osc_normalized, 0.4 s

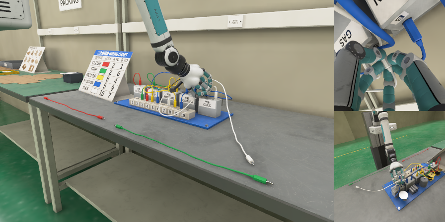R 774 -258 128, 80 -27 -53, 52 -13 85, 13, tips 0 -23 145, 9 -4 147, 6 7 146, -8 9 145, -13 -5 147. Camera -80 -672 302, 77 57 -29, 59 -80 2

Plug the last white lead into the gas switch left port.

[0.000, 0.001, -0.018, 0.000, 0.000, 0.000, 0.81, 0.000, 0.000, 0.000, 0.000, 0.000, 0.000, 0.000, 0.000, 0.000, 0.000, 0.000, 0.000, 0.000, 0.000, 0.000]
